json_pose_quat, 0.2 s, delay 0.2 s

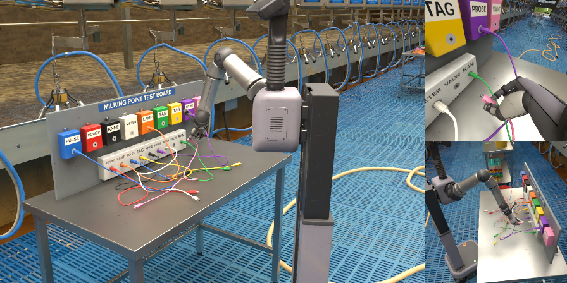R 424 -491 921, 61 -13 -78, -45 -87 -21, 2, tips 16 29 104, 14 50 105, 6 38 52, -9 36 47. Base. Camera 120 1473 1530, 10 -95 -30, -100 -10 0
{"arm": {"position": [0.424, -0.491, 0.921], "rotation": [0.020, -0.909, 0.257, -0.329], "gripper": 0.002, "thumb": [0.016, 0.029, 0.104], "index": [0.014, 0.050, 0.105], "middle": [0.006, 0.038, 0.052], "ring": [-0.009, 0.036, 0.047]}, "base": [0.000, 0.000, 0.000]}

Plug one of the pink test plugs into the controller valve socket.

{"arm": {"position": [0.487, -0.543, 0.874], "rotation": [0.006, -0.897, 0.297, -0.328], "gripper": 0.000, "thumb": [0.016, 0.052, 0.094], "index": [0.017, 0.028, 0.094], "middle": [0.006, 0.037, 0.053]}}
